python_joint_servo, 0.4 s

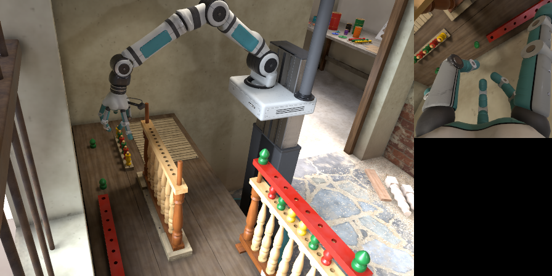R joints -5 45 77 1 47 0, 747 63 321, 19 2 -98, 98 9 19, 33, tips 0 -24 145, 109 -35 133, 14 20 146, -15 20 146, -112 -36 130. Torso joints 866. Base. Camera 890 1251 1004, -36 -77 -52, -92 38 7
arm.servo_j([-0.087, 0.783, 1.344, 0.011, 0.825, -0.008])
arm.gripper.move(0.033)
arm.move_thumb(0.000, -0.024, 0.145)
arm.move_index(0.109, -0.035, 0.133)
arm.move_middle(0.014, 0.020, 0.146)
arm.move_ring(-0.015, 0.020, 0.146)
arm.move_little(-0.112, -0.036, 0.130)
torso.move(0.866)
base.move(0.000, 0.000, 0.000)

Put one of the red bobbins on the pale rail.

arm.servo_j([0.038, 0.874, 1.310, 0.006, 0.753, -0.146])
arm.gripper.move(0.037)
arm.move_thumb(0.000, -0.027, 0.146)
arm.move_index(0.113, -0.036, 0.129)
arm.move_middle(0.016, 0.022, 0.146)
arm.move_ring(-0.015, 0.022, 0.146)
